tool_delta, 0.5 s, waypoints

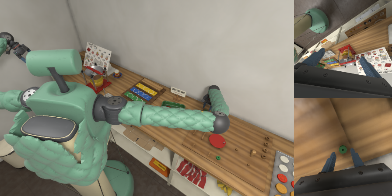R 523 1040 927, 0 100 0, -67 0 74, 46. L -971 674 1156, 42 91 5, -12 0 99, 110. Base. Camera 1098, -1 70 71, 100 1 0

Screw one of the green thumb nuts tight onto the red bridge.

R500500534 L500500500 B500500500
